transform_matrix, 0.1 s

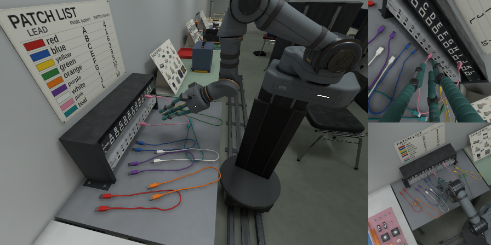R 393 -426 149, 28 -79 -55, 21 -51 83, 23. Base. Camera 842 -49 576, -66 -41 -63, -52 86 -1
matrix: 0.937 0.212 0.279 0.393 0.350 -0.509 -0.787 -0.426 -0.024 0.834 -0.551 0.149; gripper: 0.023
base: 0.000 0.000 0.000

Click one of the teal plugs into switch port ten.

matrix: 0.943 0.198 0.269 0.380 0.333 -0.508 -0.795 -0.389 -0.020 0.839 -0.544 0.173; gripper: 0.030
